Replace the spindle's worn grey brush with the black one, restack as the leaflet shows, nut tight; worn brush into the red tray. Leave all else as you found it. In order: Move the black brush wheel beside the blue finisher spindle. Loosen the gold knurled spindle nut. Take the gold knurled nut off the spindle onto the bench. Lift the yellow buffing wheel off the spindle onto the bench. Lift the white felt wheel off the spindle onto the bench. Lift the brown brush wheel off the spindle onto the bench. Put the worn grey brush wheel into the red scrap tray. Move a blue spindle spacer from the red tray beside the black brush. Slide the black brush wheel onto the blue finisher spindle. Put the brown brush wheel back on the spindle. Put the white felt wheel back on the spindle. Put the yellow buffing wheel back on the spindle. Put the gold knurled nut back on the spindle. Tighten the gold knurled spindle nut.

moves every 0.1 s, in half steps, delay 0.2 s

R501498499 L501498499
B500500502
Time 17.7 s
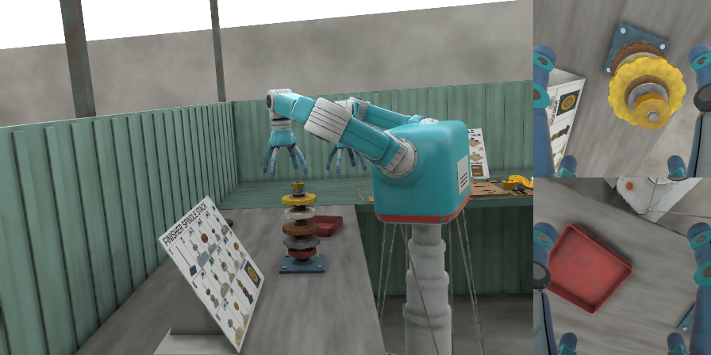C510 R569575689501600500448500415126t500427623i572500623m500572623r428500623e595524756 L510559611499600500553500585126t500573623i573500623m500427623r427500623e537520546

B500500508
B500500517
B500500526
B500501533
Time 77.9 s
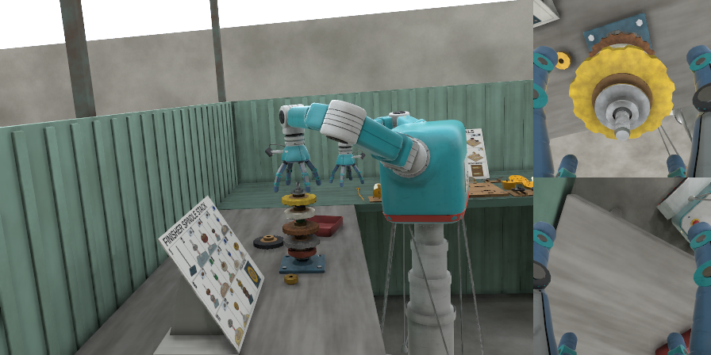C510 R583605774500600500458500409126t500427623i573500623m500572623r428500623e651544799 L519574608500600500464500593121t500568624i567500623m500433623r432500624e546522542

L503530497t500493500i490500500m500510500r511500500
L501514499t500494500i499500500m500505500
Lt500500501i492500501m500507501
Lt500488502i473500499m500526499r525500500
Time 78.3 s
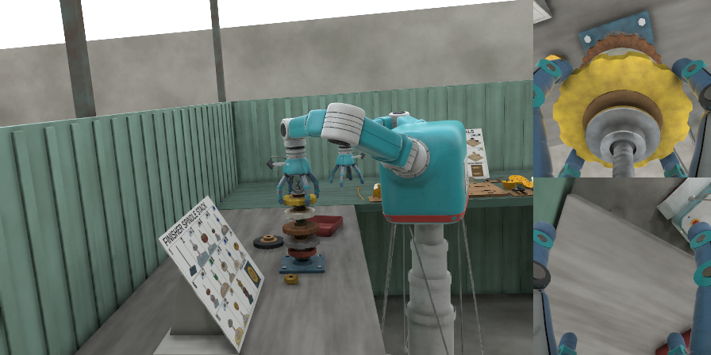C510 R583605774500600500458500409126t500427623i573500623m500572623r428500623e651544799 L519581608500600500464500593103t500559623i559500623m500442623r442500623e546523541

Lt500475500i455500493m500544493r542500494
Lt500469498i450500489m500549489r548500490
hold
hold
hold
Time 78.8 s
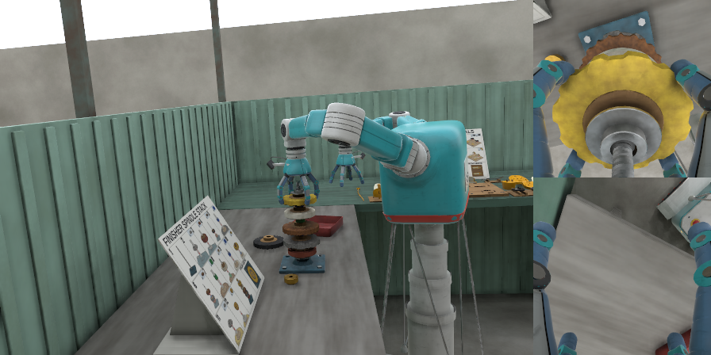C510 R583605774500600500458500409126t500427623i573500623m500572623r428500623e651544799 L519581608500600500464500593100t500558624i557500623m500444623r444500623e545523541

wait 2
L501486499
L500468500
L500444500
L501428501
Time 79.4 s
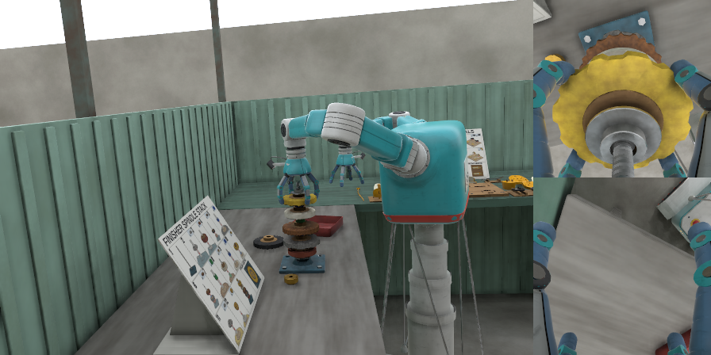C510 R583605774500600500458500409126t500427623i573500623m500572623r428500623e651544799 L519580608500600500464500593100t500558624i557500623m500444623r444500623e546523541

L500422500
L500422497
L500434492500498500500
L500448483
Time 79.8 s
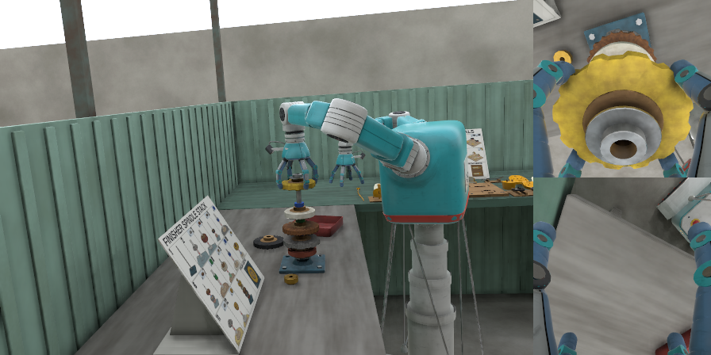C510 R583605774500600500458500409126t500427623i573500623m500572623r428500623e651544799 L519565608500600500464500593100t500558624i557500623m500444623r444500623e547520542

L497464466499496499500
L496474450500494500500
L493486431500492500500
L492498415500490500500
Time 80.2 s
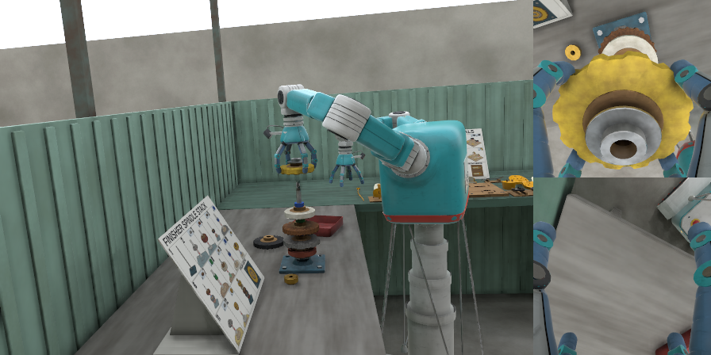C510 R583605774500600500458500409126t500427623i573500623m500572623r428500623e651544799 L518555603500600500462500592100t500558624i557500623m500444623r444500623e550520539

L491512402500488500500
L492522398499488501500
L492534401499488501500
L492548407500488500500e554534466
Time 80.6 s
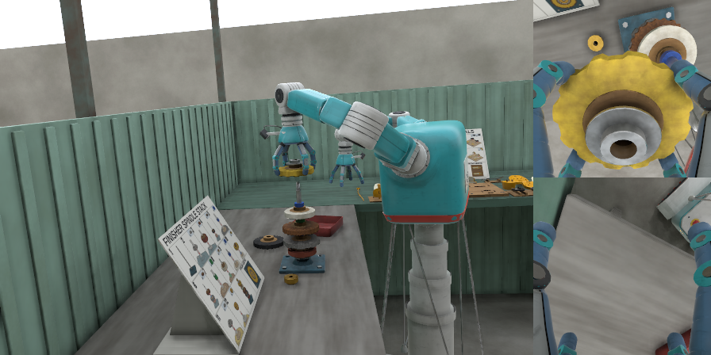C510 R583605774500600500458500409126t500427623i573500623m500572623r428500623e651544799 L517557583500600501454500589100t500558624i557500623m500444623r444500623e561527529

L493562417500488500500e551532472
L495572426499488501500e544528479
L496582436497488500500e540522483
L497590449499490501500e531516489
